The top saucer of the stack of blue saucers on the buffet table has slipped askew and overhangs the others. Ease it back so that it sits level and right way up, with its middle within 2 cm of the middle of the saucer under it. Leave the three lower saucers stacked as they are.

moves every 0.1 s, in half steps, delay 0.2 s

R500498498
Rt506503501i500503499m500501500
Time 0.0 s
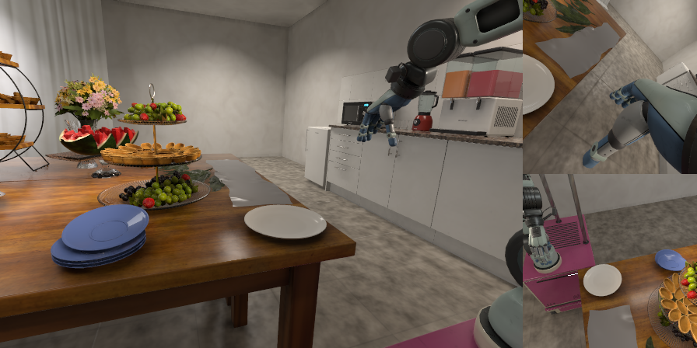C513 R570516405500600500468500595081t513490603i518589604m503590605r489590602l476588586e641448299

Rt531522501i501508497m500508499r500503499
Rt549548489i503521488m500521494r499511496l498504498
Rt543570472i504527481m500528489r497524487l495508494
Rt510576460i504523481m500526486r496526483l492513488
Rt489554468i502514486m500519486l492512488
Ri501503497m500508493r499507493l495507493
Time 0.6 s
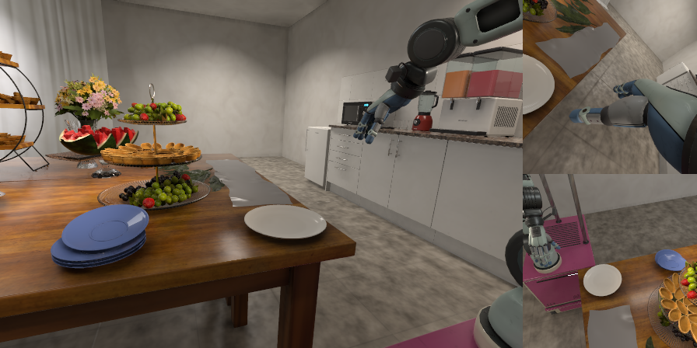C513 R570516405500600500468500595057t566544588i521612590m503614598r488607595l474592583e641448299

Rt490508496i499499501m500501499
Rt495496504i494478517m500481512r500491508l499499501
Rt493483510i492450524m500437513r502456517l501480511
Rt485471509i494432518m501416483r505424498l509447506
Rt475463501i497446506m502435464r506427465l513437481
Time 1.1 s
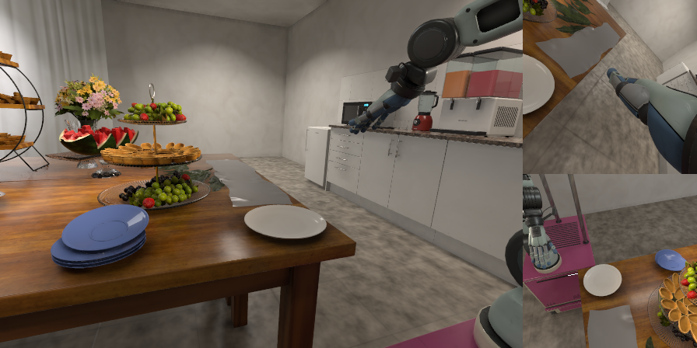C513 R570516405500600500468500595017t549582567i519608594m503615597r486614589l468599577e641448299

Rt477470496m502471465r503458456l510455463
Rt484481495i501486497m501494485l506484470
Rt492491497m500498494l503498488
Rt497497498i501496499m500499495r500500496l501500496
Rt498498499m500500496l500500497e509498508
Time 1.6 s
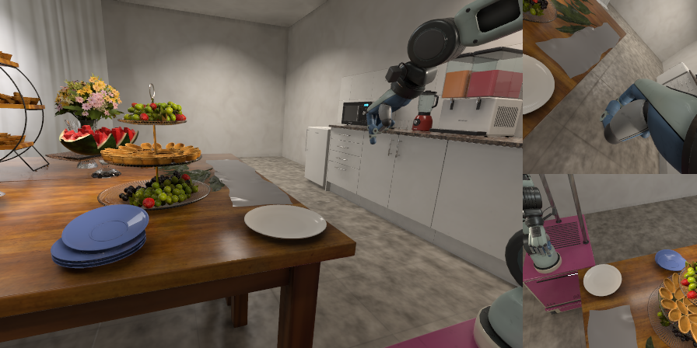C513 R570516405500600500468500595000t521540570i514544606m505537567r492533558l481532554e641448299

Rt499499499i500498499e523496519
Rt499499499e530494526
Rt499499499e531494528
Ri500499500e531494528
Ri500500501e531496528
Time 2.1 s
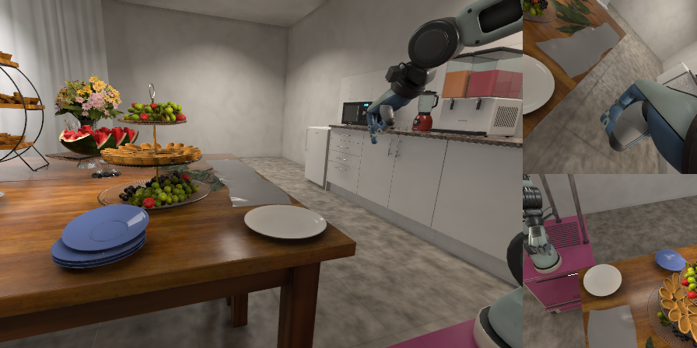C513 R570516405500600500468500595000t519538568i515540604m505537562r492533555l481532551e647447304

Re531496530
Re529496530
Re529498530
Re529498532
Re527498531
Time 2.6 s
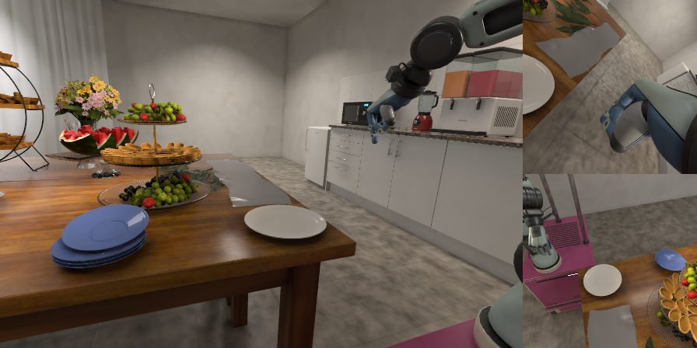C513 R570516405500600500467500595000t518537568i515539604m505537562r492533555l481532550e655446312

R500498500e527498531
Re526500533
Re528500536
R498500498502500500500e524500533
R485502493e508498524
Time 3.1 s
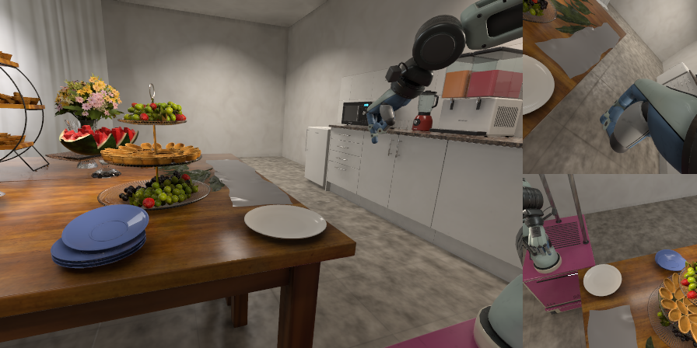C513 R570516405500600499467501595000t518537568i515539604m505537562r492533555l481532550e662446322

R470502488502496500500
R450504483504492503500
R435508478503490505500
R418512470505488505500
R405514466507486505500
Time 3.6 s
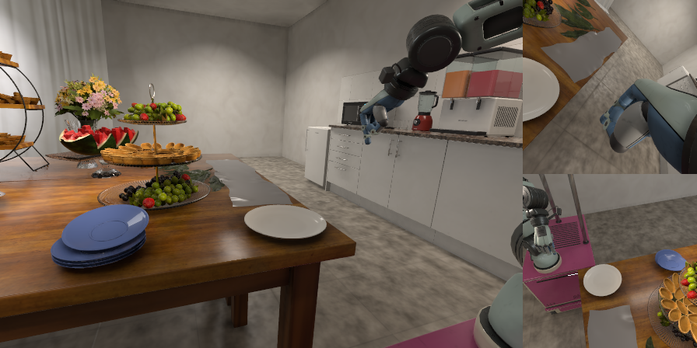C513 R561517403498600502464498593000t518537568i515539604m505537562r492533555l481532550e659444327

R399516465507486505500
R399516465505486505500
R399518465505484505500
R399518465505484505500
R401518465507486505500e429492544
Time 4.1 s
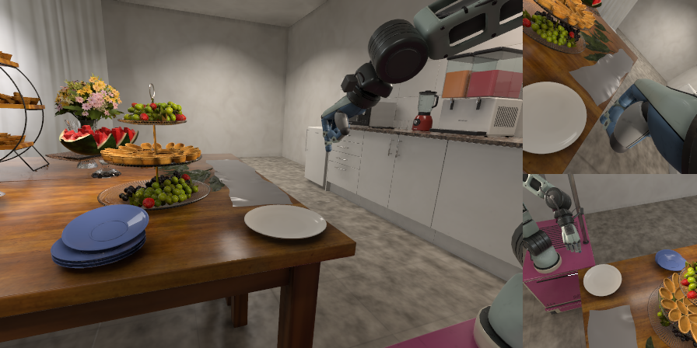C513 R535522394494600507452491587000t518537568i515539604m505537562r492533555l481532550e641439334

R401520465507486505500e426496545
R401522465505484505500
R401522465505484507500
R403522466507486507500
R404522468507486505500
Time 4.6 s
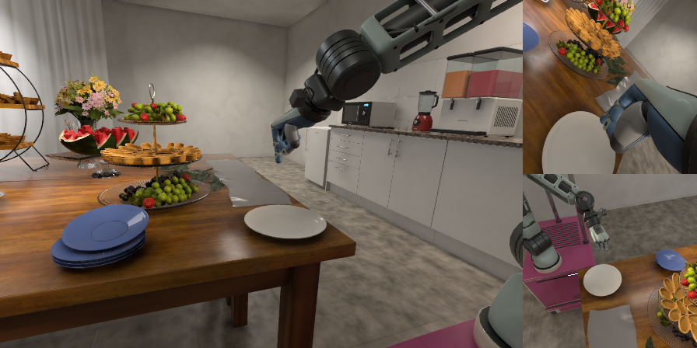C513 R507527385488599511441484579000t518537568i515539604m505537562r492533555l481532550e619439345

R403524466505484505500
R401526465505484505500
R404526468507486505500
R404526468507486507500
R405528466507486507500
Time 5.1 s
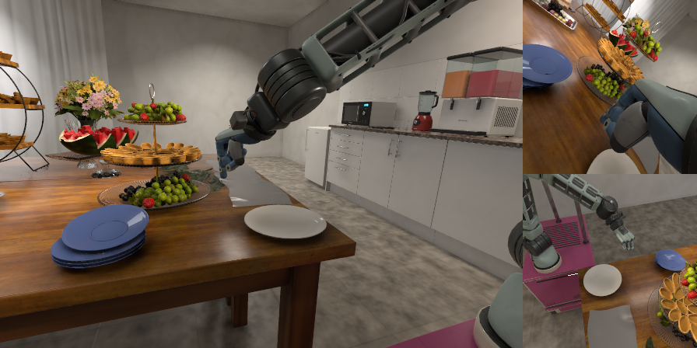C513 R479535376482597515431477569000t518537568i515539604m505537562r492533555l481532550e595443354

R405528466505486505500
R404528468505484505500
R408528469507484505500
R420526473505488505500
R435520476503490505500
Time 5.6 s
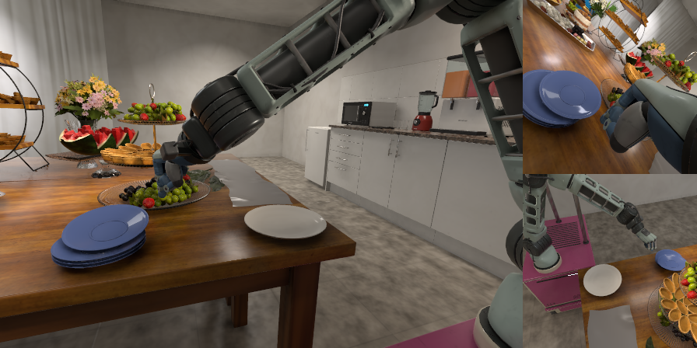C513 R452543367475595517423470557000t518537568i515539604m505537562r492533555l481532550e572453358

R452514483503492505500
R468510488504494503500
R483504493
hold
R502496500500500502500
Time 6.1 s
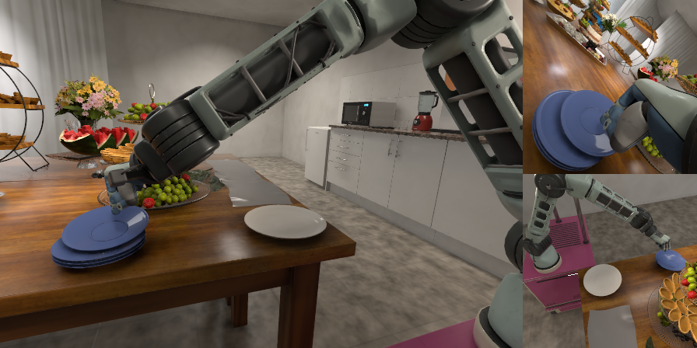C513 R437548362472594518420466549000t518537568i515539604m505537562r492533555l481532550e561460358

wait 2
R502498498
hold
R504496499
R505494497
hold
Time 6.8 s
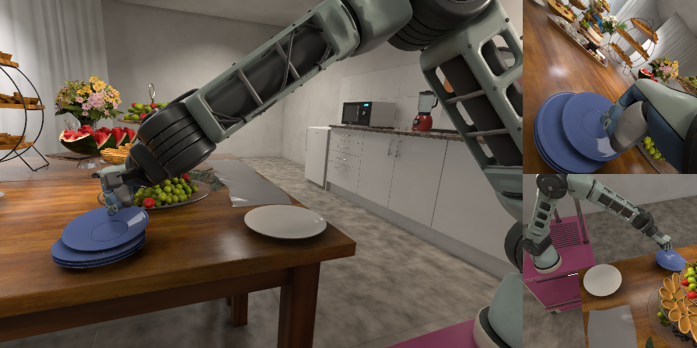C513 R437548362471594518420466549000t518537568i515539604m505537562r492533555l481532550e561460358

R502498498
hold
hold
R488512508
R475528516
R470544517
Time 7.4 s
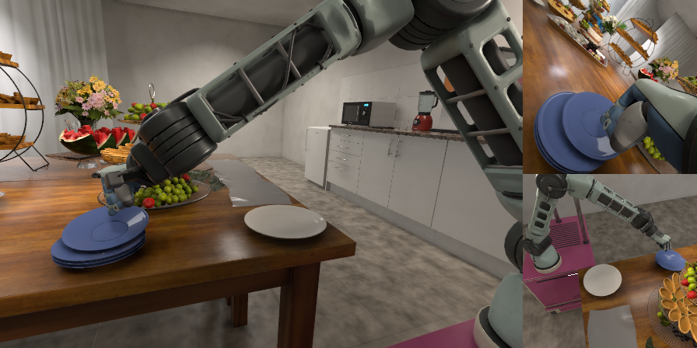C513 R436549362471594518420466549000t518537568i515539604m505537562r492533555l481532550e560461358

R473550513
R482546509
R491532504
R500514500
hold
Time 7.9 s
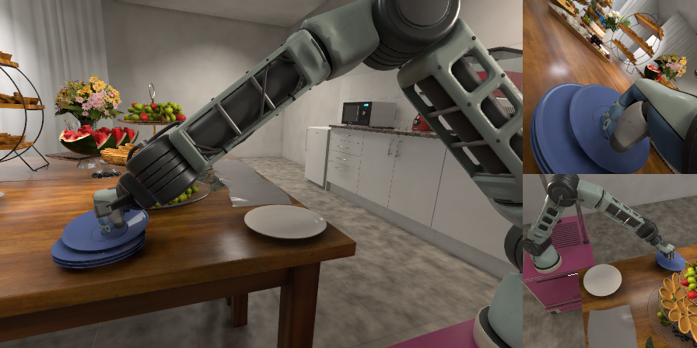C513 R430561366471594518420466549000t518537568i515539604m505537562r492533555l481532550e552468361

R502498498
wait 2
R502500500
R502504500
R502506498
R502496498
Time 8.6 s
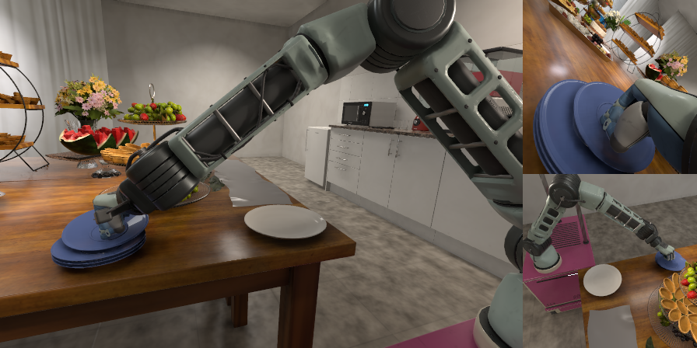C513 R430562366471594518420466549000t518537568i515539604m505537562r492533555l481532550e551469361

Ri499502501
R500498500
Ri500501500
hold
hold
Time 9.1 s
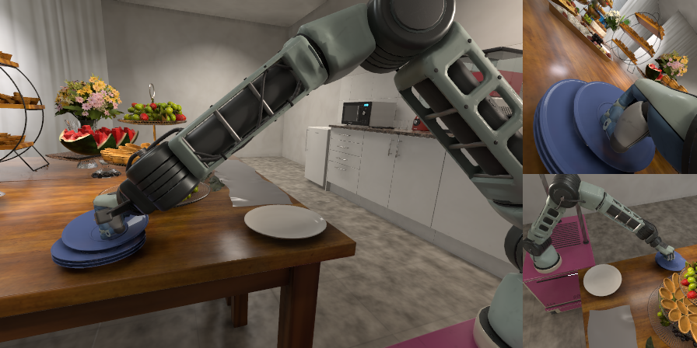C513 R430562366471594518420466549000t518537568i515540604m505537562r492533555l481532550e551469361

Ri499502501
R502500498i499503501
R503502496i500502501
R503500493i500499500
R503500486i500499500
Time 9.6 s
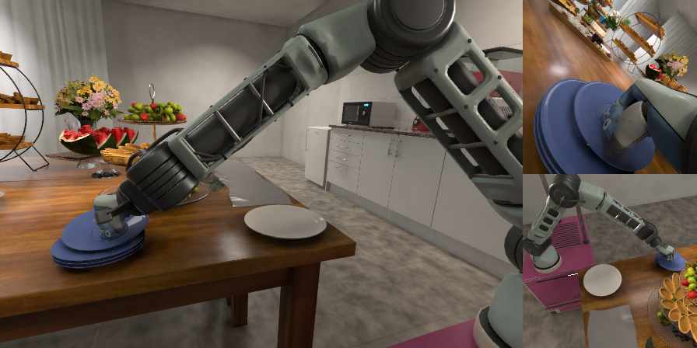C513 R430562366471594518420466549000t518537568i514541605m505537562r492533555l481532550e551469361

R504500480
R506498477
R507498475
R507498473
R507498475
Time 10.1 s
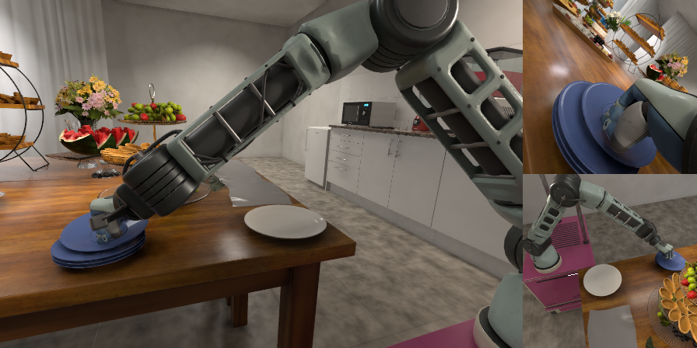C513 R431562361471594518420466549000t518537568i515540604m505537562r492533555l481532550e551468359

R506498479
R505498483
R505498487
hold
R501500496i500501500
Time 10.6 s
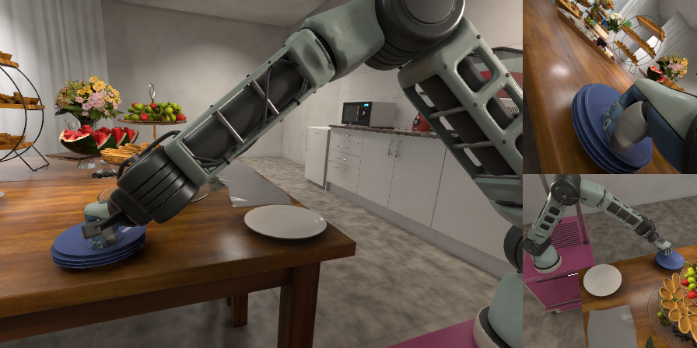C513 R432562356471594518420466549000t518537568i514540605m505537562r492533555l481532550e551468357

hold
hold
Ri500502501
R502488500
R504466501498500500500
R509438504498500498500i499500500
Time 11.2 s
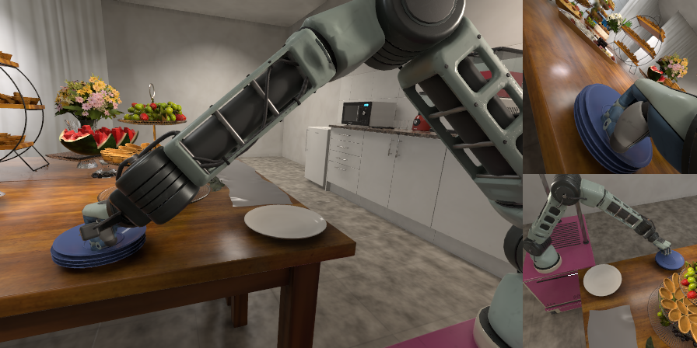C513 R432562356471594518420466549000t518537568i515541605m505537562r492533555l481532550e552467357

R519414510i500499500
R533408518498500498500
R546410527
R548428525498500498500
R545448523
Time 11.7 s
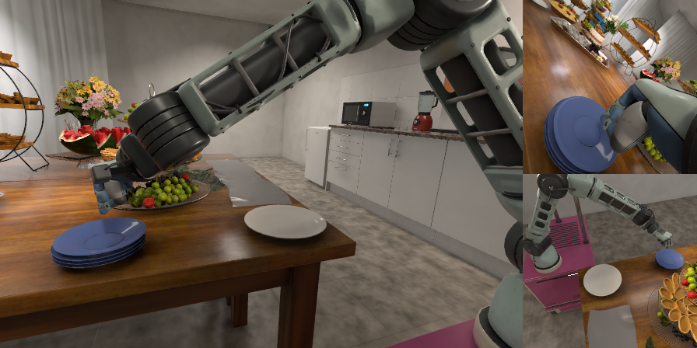C513 R439541359473595517419468550000t518537568i515540605m505537562r492533555l481532550e565457358

R532470516
hold
hold
hold
hold
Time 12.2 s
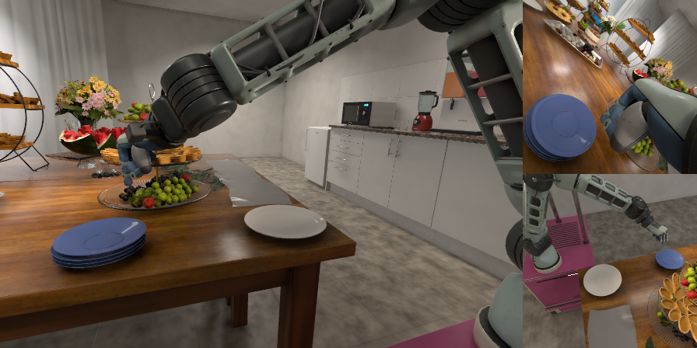C513 R445534363473595516419469550000t518537568i515540605m505537562r492533555l481532550e573453358

hold
hold
hold
hold
hold
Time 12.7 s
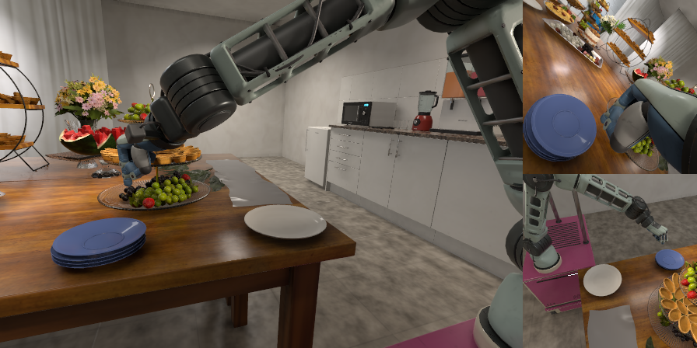C513 R445534363473595516419469550000t518537568i515540605m505537562r492533555l481532550e573453358

hold
hold
hold
hold
hold
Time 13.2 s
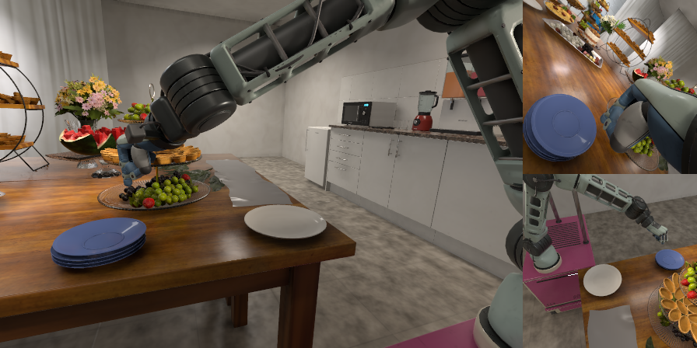C513 R445534363473595516419469550000t518537568i515540605m505537562r492533555l481532550e573453358

done
